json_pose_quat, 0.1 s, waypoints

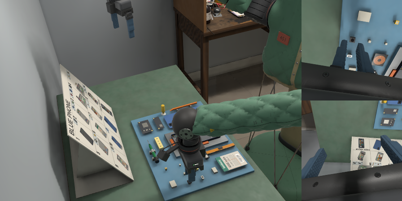R 782 -300 343, 0 0 -100, 0 100 0, 110. L 877 204 57, 0 0 -100, -34 -94 0, 20. Camera 1265 716 829, -39 -70 -60, -83 55 -10
{"right": {"position": [0.782, -0.300, 0.343], "rotation": [0.001, 0.000, -1.000, 0.000], "gripper": 0.110}, "left": {"position": [0.877, 0.204, 0.057], "rotation": [0.001, 0.985, -0.170, 0.000], "gripper": 0.020}}

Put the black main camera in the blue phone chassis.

{"right": {"rotation": [0.001, 0.000, -1.000, 0.001]}, "left": {"position": [0.877, 0.204, 0.043], "rotation": [0.000, 0.990, -0.143, -0.001]}}
